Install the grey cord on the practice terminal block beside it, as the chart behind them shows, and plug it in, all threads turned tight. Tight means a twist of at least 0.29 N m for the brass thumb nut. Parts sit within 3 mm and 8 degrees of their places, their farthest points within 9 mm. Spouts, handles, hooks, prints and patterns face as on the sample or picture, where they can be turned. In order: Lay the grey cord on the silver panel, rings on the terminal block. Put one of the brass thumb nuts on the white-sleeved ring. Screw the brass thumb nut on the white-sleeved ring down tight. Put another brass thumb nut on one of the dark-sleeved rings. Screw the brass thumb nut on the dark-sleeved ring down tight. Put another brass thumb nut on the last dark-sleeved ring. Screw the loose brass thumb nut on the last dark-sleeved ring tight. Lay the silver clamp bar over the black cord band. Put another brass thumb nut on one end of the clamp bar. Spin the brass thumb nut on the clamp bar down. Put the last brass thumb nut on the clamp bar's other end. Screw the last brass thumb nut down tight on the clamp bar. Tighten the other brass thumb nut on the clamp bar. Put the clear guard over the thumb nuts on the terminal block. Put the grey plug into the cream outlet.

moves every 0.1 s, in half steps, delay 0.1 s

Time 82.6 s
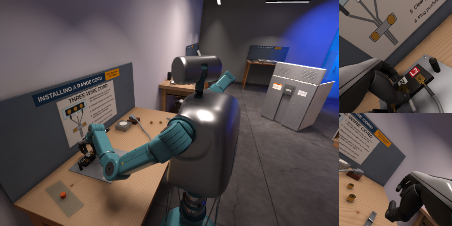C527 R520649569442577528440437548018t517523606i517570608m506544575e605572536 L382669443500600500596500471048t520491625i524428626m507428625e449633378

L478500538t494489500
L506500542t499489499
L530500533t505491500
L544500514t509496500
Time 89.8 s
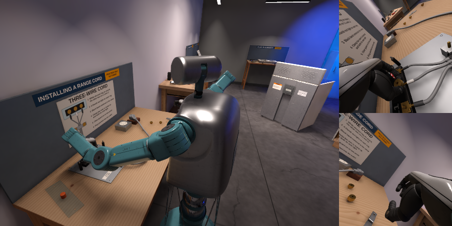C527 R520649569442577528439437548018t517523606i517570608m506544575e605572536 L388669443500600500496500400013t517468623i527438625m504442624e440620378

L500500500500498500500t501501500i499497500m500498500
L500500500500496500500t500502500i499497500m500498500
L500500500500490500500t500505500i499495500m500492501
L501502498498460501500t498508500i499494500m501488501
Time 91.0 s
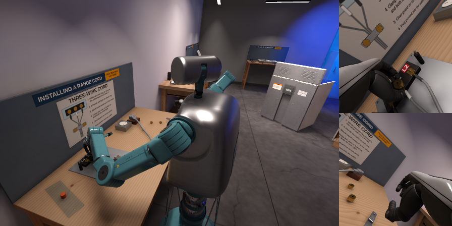C527 R520649569442577528439437548018t517523606i517570608m506544575e605572536 L388670443500600500588500453033t514477624i524429626m506429625e447632370

L501502502500474500500t502495500i500506500m500505500
L500502500498492501500t501495500i500506500m500505500
L500502500500496500500t500496500i500506500m500505500
L500502500500500500500t500496500i499506500m500505500
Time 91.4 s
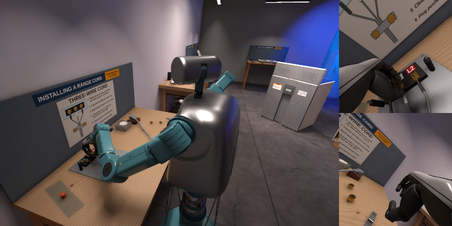C527 R520649569442577528439437548018t517523606i517570608m506544575e605572536 L388669443500600500598500479022t515473624i524436626m506435625e448633375

Lt500501500i499501499m500505500
Lt501492498i499506498m500503498
L499502498499498498500t502477492i498513495m499510495
L500502500499500498500t504463484i497520493m499516492
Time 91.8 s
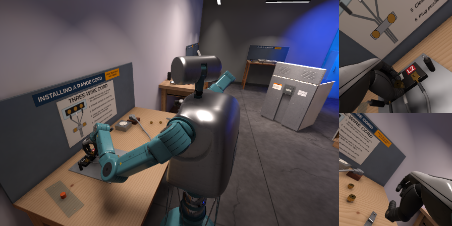C527 R520649569442577528439437548018t517523606i517570608m506544575e605572536 L388669444500600500598500479019t515472624i524438626m507438626e448633375

Lt505461481i496521491m499517491
Lt506465484i496520492m499516492
Lt505472488i496516494m498513494
L500500500500514500500t505473489m498512494
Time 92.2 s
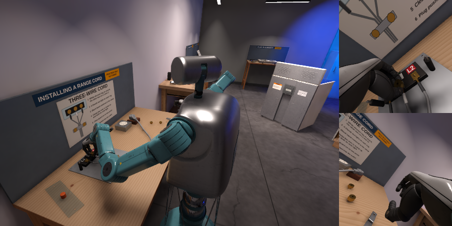C527 R520649569442577528439437548018t517523606i517570608m506544575e605572536 L388669443501600500598499479014t514469624i525439625m507440624e448633375

L500500500500528500500
L499500498500536500500m500512495
L500500500500536500500
L500500500500534500500
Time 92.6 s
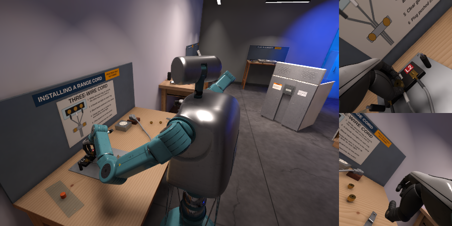C527 R520649569442577528439437548018t517523606i517570608m506544575e605572536 L388669443500600500593500463015t516469624i524438626m506441624e448632372

L500500500500534500500t502469487i497520493
L501500502500536500500t501465484i497522491m499512493
L502500501500536500500t500462482i497524490m499514493
L501500502500536500500
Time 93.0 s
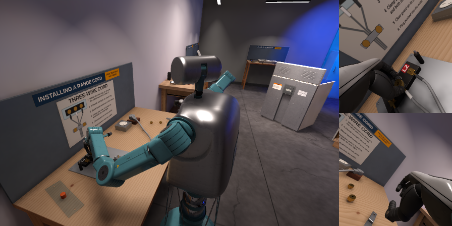C527 R520649569442577528439437548018t517523606i517570608m506544575e605572536 L388669443500600500581500441014t519469624i524437626m506442624e446631368

L500500500500536500500i493522490
L498500501502534499500i490516492m501514492
L498500501502534499500
L498500501500536500500t499465482i494522491
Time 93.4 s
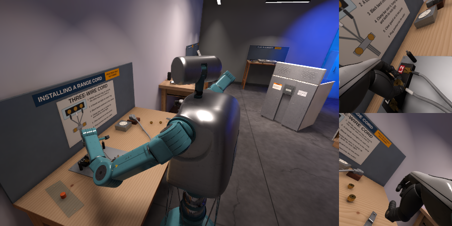C527 R520649569442577528440437548018t517523606i517570608m506544575e605572536 L388669443500600500563500422012t519467624i526440626m504442624e445629366

L499500502500536500500
L501500502500536500500t494466482i492523490m499513493
L501500504500536500500
L501500502500536500500t492466483i495526489m500512494
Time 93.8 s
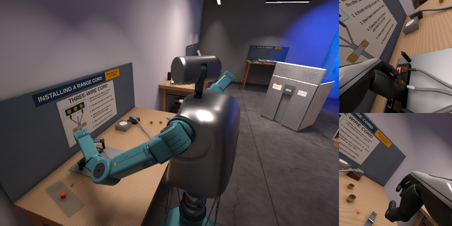C527 R520649569442577528439437548018t517523606i517570608m506544575e605572536 L388670443500600500542500409011t523466623i525437626m505443623e443626367

L498498501500536500500t490470485i501526489m502509495
L501498502499534502500t490467483i501529488m502510495
L502498501499532502500t488467483m501509495
L502498501500522500500t486467482m501507496
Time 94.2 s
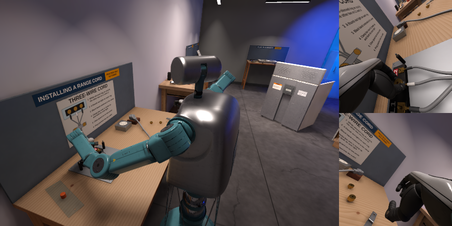C527 R520649569442577528439437548018t517523606i517570608m506544575e605572536 L387670443500600500518500402009t526465623i519436626m504446622e441623371

Lt485467483i494526489
Lt485466482i493524489
Lt485466482i491522490
L503498503t499468484i489516493m500513493
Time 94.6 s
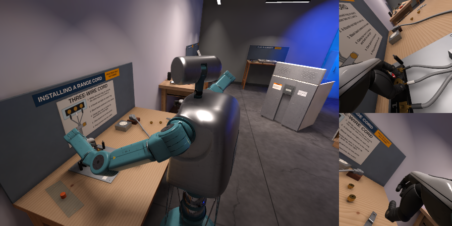C527 R520649569442577528439437548018t517523606i517570608m506544575e605572536 L387670443501600501509501400007t523465623i532442625m505443624e441622373

L503494503t497477490i490512495m501507495
L501490504t493497498i494501498m501497499
L499486504t492512501i497493499m502488501
L499482504t491514502i498493499m502486502
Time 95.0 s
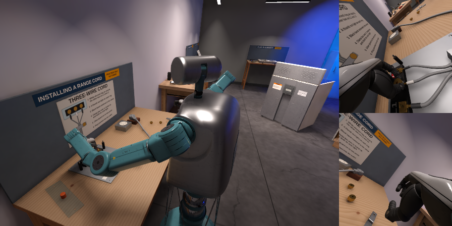C527 R520649569442577528439437548018t517523606i517570608m506544575e605572536 L388669443501600500508500400010t524464623i527436626m504442623e441622373

L501482504t491513501i499493500m502486502
L499492498498494501500t496507501i498496501m502495501
L499496498498466501500t500501500m501500500
L501498498498434501500i499501500
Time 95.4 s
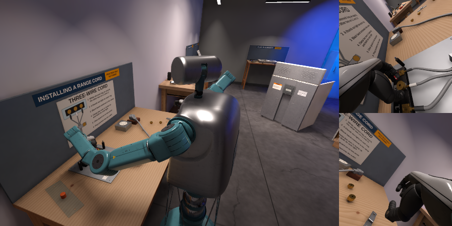C527 R520649569442577528440437548018t517523606i517570608m506544575e605572536 L388666444500600500509500400036t514479624i525428625m506427625e440621373

L503500497500416500500t501498500
L502500499500414500500
L501502502500414500500
L501502502500412500500
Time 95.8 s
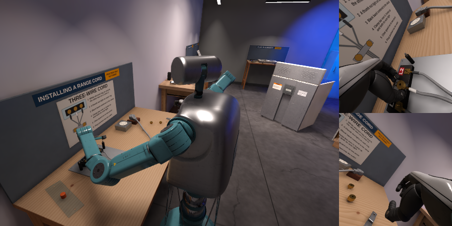C527 R520649569442577528439437548018t517523606i517570608m506544575e605572536 L388666443500600499559499419034t515478624i524429625m506429625e443626366

L502502501502412499500e511516532
L500500500501418502500
L500504500501446502500
L501512502500476500500t500497500i500503500m500503500
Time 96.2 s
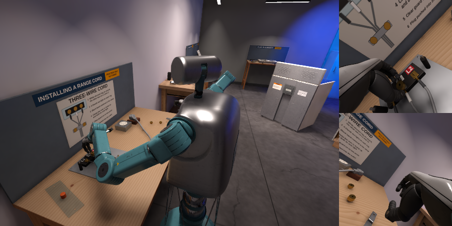C527 R520649569442577528440437548018t517523606i517570608m506544575e605572536 L388666443500600500595500469034t515478624i524429625m506429625e446630372

L500516500t500495500i500505500m500505500
L500514500t500495500i500505500m500505500
L500510500t500495500i500505500m500505500
L500504500500498500500t500495500i500505500m500505500
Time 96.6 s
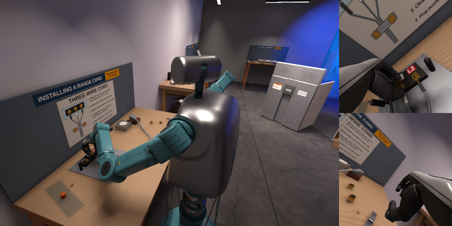C527 R520649569442577528439437548018t517523606i517570608m506544575e605572536 L388669443500600500598500479025t515473624i524434626m506433625e447631374

L500502500500500500500t500495500i500506500m500505500
Lt500495500i500501500m500505500
Lt500498499i500503499m500500499
Lt502483495i499509497m500506497
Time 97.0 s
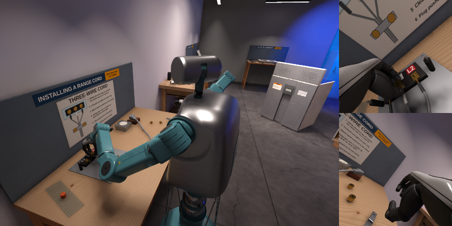C527 R520649569442577528439437548018t517523606i517570608m506544575e605572536 L388669444500600500598500479018t515470625i524436626m506438626e447631374

Lt504470487i497517494m499513493
Lt504466485i497519493m499516493
Li496519493
hold
L498500499500514500500t505467485
L498500499500530500500i497520492
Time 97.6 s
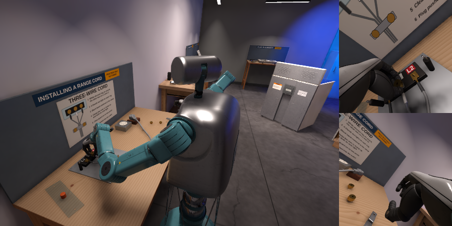C527 R520649569442577528439437548018t517523606i517570608m506544575e605572536 L388669444500600500598500479015t514468624i523437626m506439625e447632374

L499500498500536500500
L499500498500536500500t504463481i497522491m499515492
L498500501500536500500t502462481m499516492
L498500501500536500500m500515493
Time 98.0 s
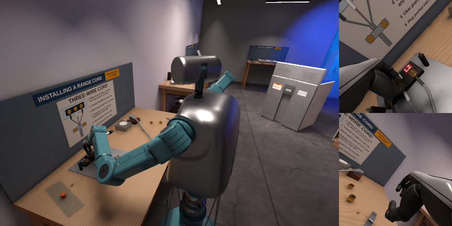C527 R520649569442577528439437548018t517523606i517570608m506544575e605572536 L388669443500600500590500457014t519468624i524437626m506441624e446631370

L498500501500536500500t499463481m500514493
L501500502500538500500
L501500502500538500500t495463481m500512494
L501500502500536500500
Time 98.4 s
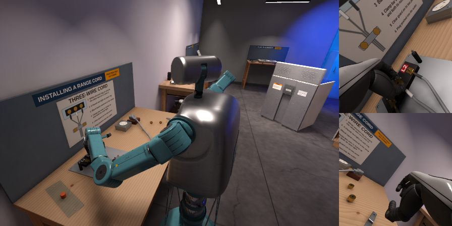C527 R520649569442577528439437548018t517523606i517570608m506544575e605572536 L388670443500600500576500435012t523467624i522437626m505444623e445629366

L501498502500536500500t492464481i498524490m500510494
L503498503500538500500
L504498505500538500500t488464481m500508495
L503498503500536500500
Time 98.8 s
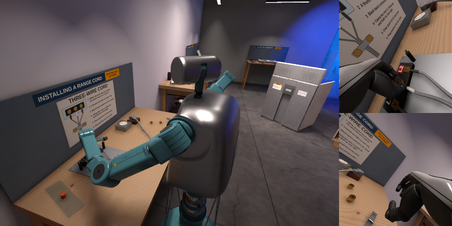C527 R520649569442577528439437548018t517523606i517570608m506544575e605572536 L387670443500600500557500418010t526466623i524436626m505445623e443626365

L503498503500524500500t486465482m501508496
L504498505500512500500
Lt484465481m500507496
hold
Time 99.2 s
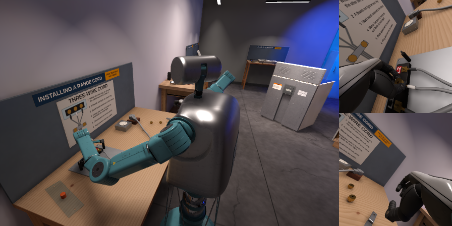C527 R520649569442577528439437548018t517523606i517570608m506544575e605572536 L387670443500600500543500410010t527466623i525436626m505446623e443625366

Lt489471487i497518493m500505497
Lt494490497i499506498m500502499
L505498503499500498500t500501500i500499500m500499500
Lt500501500i500499500
L503498503500500500500t499502500i500499500m501498500
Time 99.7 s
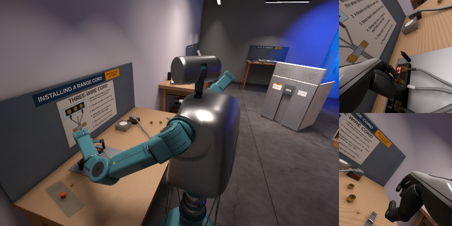C527 R520649569442577528439437548018t517523606i517570608m506544575e605572536 L387670443500600500543500410013t528467623i525434626m504445623e442625366

L503498503500498500500t498502500i500498500m501497500
L505498503500492500500t496506500i500495499m501491500
L505500503499460498500t491510501i500493500m501485502
L506500505499426498500t489509501i499496500m501483502
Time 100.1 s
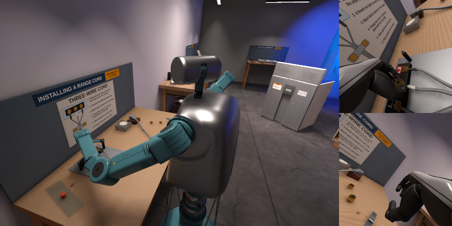C527 R520649569442577528439437548018t517523606i517570608m506544575e605572536 L387669443500600500548500412022t526472623i525431625m505439623e443625366

L504500501498408501500t492504501i499499500m501491502
L502500499499406502500m501498501
L501500502501406502500t498499500m500502500
L501500504500410500500t500495500i500504500m500502500e509508560
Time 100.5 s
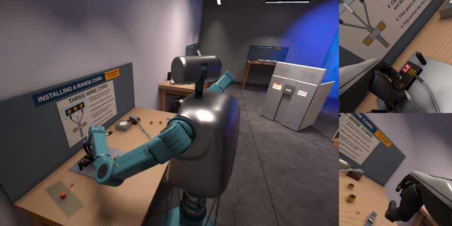C527 R520649569442577528439437548018t517523606i517570608m506544575e605572536 L388669443500600500591500459036t514479624i524428626m507428625e446630369

L501502502500440500500t501494500i500506500m500505500
L500502500498474501500
L499500498498492501500t500496500i500506500m500505500
L499500498t500496500i500506500m500505500
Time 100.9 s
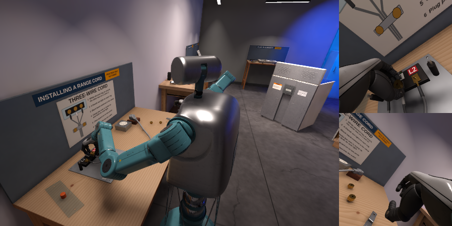C527 R520649569442577528439437548018t517523606i517570608m506544575e605572536 L388669444500600500600500494025t516473624i524434626m507433625e447631377

Lt500496500i500506500m500505500
L500502500500502500500t499500500i500501500m500505500
Lt500501500m500505500
L500502500500500500500t500497499i500504499m500501500
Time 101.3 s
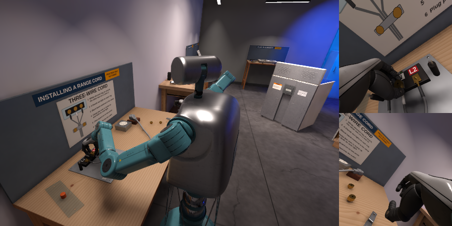C527 R520649569442577528439437548018t517523606i517570608m506544575e605572536 L388669443500600500600500494020t515472625i524437626m507438626e447631378

Lt501482495i499511497m499506497
Lt503468488i497518494m499513493
Lt505460481i496522491m499518490
L500500500500502500500t505464483i496520492m499516492
L500500500500514500500t505471488i496517493m499512494
L500500500500530500500t505473489i496516494m499511495
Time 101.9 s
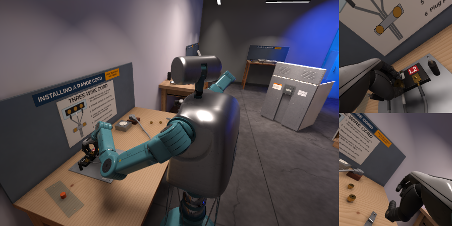C527 R520649569442577528439437548018t517523606i517570608m506544575e605572536 L388669443500600500600500494014t514469624i526439626m507440624e447631378

L500500500500536500500
L500500500500536500500t503471488i497518493m500511495
L501500502502536499500t502467485i496521492m499512494
L501500502502538499500t501464482i495523490m499513493
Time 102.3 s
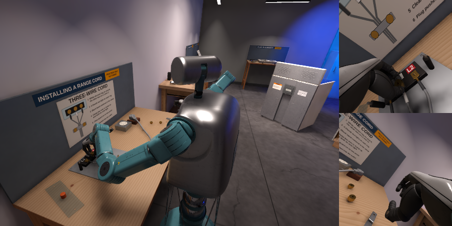C527 R520649569442577528439437548018t517523606i517570608m506544575e605572536 L388669443500600500596500472014t518469624i525438626m506441624e446631372

L501500502500538500500t501462481i494524490m499513493
L500500500500536500500
L498500501500536500500t500464482i497525489
L498498501500536500500t498467484m501511494
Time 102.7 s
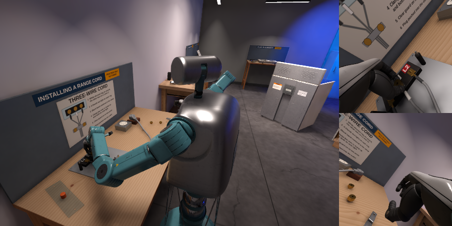C527 R520649569442577528439437548018t517523606i517570608m506544575e605572536 L388670443500600500585500447013t520468624i518436626m504443624e445630368

L500498500500536500500t494473489i505522492m502506497
L500498500500536500500t492475490
L501498502500536500500t490471488i502524491m501506497
L501498504500534500500t489468485i496524490m500507496
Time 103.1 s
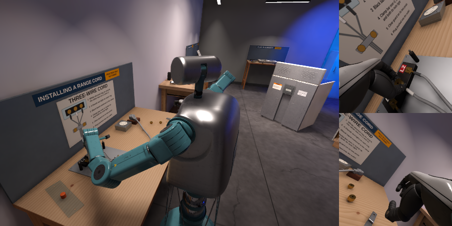C527 R520649569442577528439437548018t517523606i517570608m506544575e605572536 L388670443500600500568500427011t524467623i524437626m505445623e444627365

L503498503500524500500t489465482i495526489m500508495
Lt487466482i497527488m500508496
Lt486466482
Li490522490
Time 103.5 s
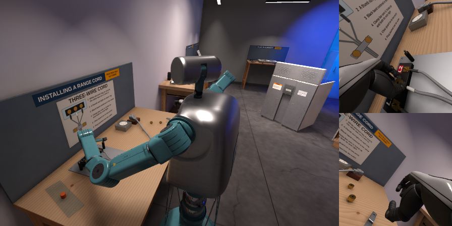C527 R520649569442577528439437548018t517523606i517570608m506544575e605572536 L388670443500600500556500417008t526465623i530438626m505446622e443626365

Lt491474488i490514494m501507496
L499494504t496492498i498505499m501503499
L497490505t501502500i503503499m501501499
L500486506t500502500i501501499m501500499
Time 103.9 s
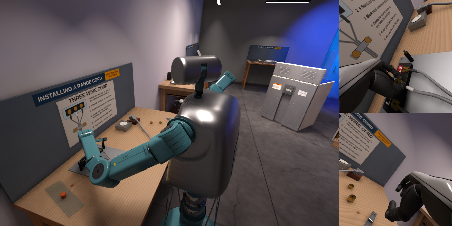C527 R520649569442577528439437548018t517523606i517570608m506544575e605572536 L388670443500600500555500417008t526464623i530438626m504444623e443626365

L502482506t499502500i501500499m500498500
L502480506t499502500i501499499m500497500
L502480506t495506500i499494499m501493500
L505480503t491512501i496489500m501486501
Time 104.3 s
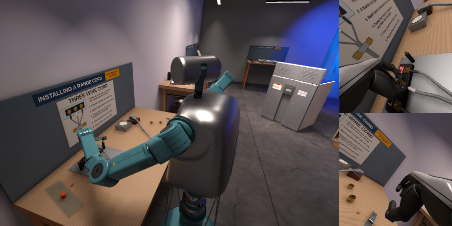C527 R520649569442577528439437548018t517523606i517570608m506544575e605572536 L388667443500600500555500417013t527468623i532438625m504442624e443625365

L508478500499502498500t491509501i494491500m502487501
L521470502500508500500i495496501m501492501
L543468504500516500500t497501501i496499501m501498501
L569472509500524500500
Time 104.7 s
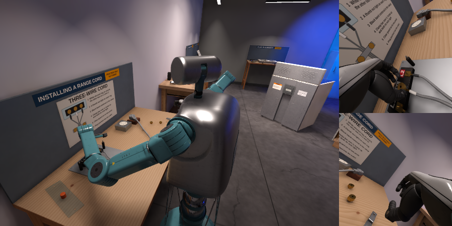C527 R520649569442577528439437548018t517523606i517570608m506544575e605572536 L390662444500600500553500415035t517478624i527428625m506429625e442624364

L589480514500532500500t498500500e503500476
L604490516499536498500i499501500
L611496516499538498500
L611498516499540498500
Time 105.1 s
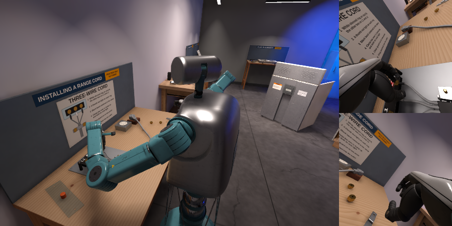C527 R520649569442577528440437548018t517523606i517570608m506544575e605572536 L408658446500600500534500406035t515478624i524428626m506428625e443624359

L611500516499540498500
L613500517500538500500
L613500517500538500500
L613500517499540498500
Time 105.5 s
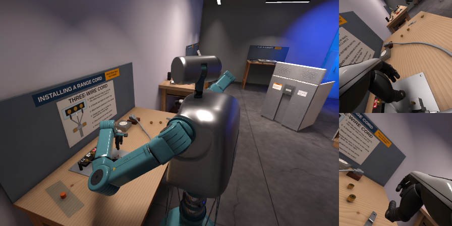C527 R520649569442577528439437548018t517523606i517570608m506544575e605572536 L431657449499600500506500400035t515478624i524428626m506428625e445627357

L611500518499540498500
L611500518499538498500
L611500518499538498500
L609502516499538498500
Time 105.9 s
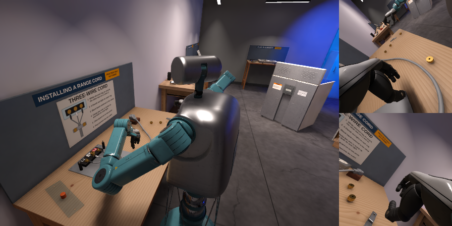C527 R520649569442577528439437548018t517523606i517570608m506544575e605572536 L455657453500600500478500403035t515478624i524428626m506428625e446630362

L602506514500536500500
L587518512500528500500
L570528511500522500500
L552538508501516498500
